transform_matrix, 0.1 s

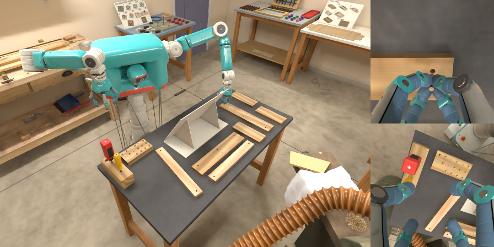R 438 -199 415, 0 0 -100, 0 100 0, 58, tips 0 -36 123, 35 0 123, 0 35 123, -35 0 123. L 201 597 57, 0 1 -100, -37 -93 -1, 2, tips 0 7 122, 8 0 123, 0 -9 123, -8 0 123. Base. Camera 1374 -197 1033, -70 29 -65, 38 93 1
right matrix: -1.000 0.000 -0.001 0.438 0.000 1.000 0.000 -0.199 0.001 0.000 -1.000 0.415; gripper: 0.058; thumb: 0.000 -0.036 0.123; index: 0.035 0.000 0.123; middle: 0.000 0.035 0.123; ring: -0.035 0.000 0.123
left matrix: 0.930 -0.367 -0.002 0.201 -0.367 -0.930 0.007 0.597 -0.004 -0.005 -1.000 0.057; gripper: 0.002; thumb: 0.000 0.007 0.122; index: 0.008 0.000 0.123; middle: 0.000 -0.009 0.123; ring: -0.008 0.000 0.123
base: 0.000 0.000 0.000

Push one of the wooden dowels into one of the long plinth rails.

right index: 0.036 0.000 0.123; middle: 0.000 0.036 0.123; ring: -0.036 0.000 0.123
left matrix: 0.931 -0.366 -0.002 0.201 -0.366 -0.931 0.006 0.596 -0.004 -0.005 -1.000 0.047; gripper: 0.000; thumb: -0.001 -0.003 0.116; index: -0.010 -0.002 0.112; middle: -0.002 0.012 0.109; ring: 0.012 -0.002 0.110
